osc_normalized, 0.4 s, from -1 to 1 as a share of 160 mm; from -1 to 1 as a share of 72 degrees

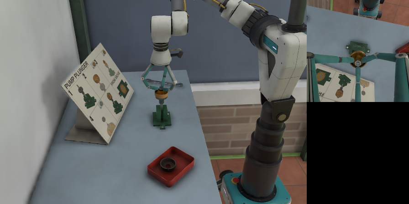R 476 -93 961, 0 0 -100, 41 91 0, 24, tips 0 -18 168, 15 9 167, -16 10 168. Camera 613 975 1625, -8 -83 -55, -99 11 -3

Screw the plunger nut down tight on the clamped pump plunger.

[0.000, 0.000, -0.003, 0.003, 0.002, 0.665, 0.73, 0.000, 0.000, 0.000, 0.000, 0.000, 0.000, 0.000, 0.000, 0.000]
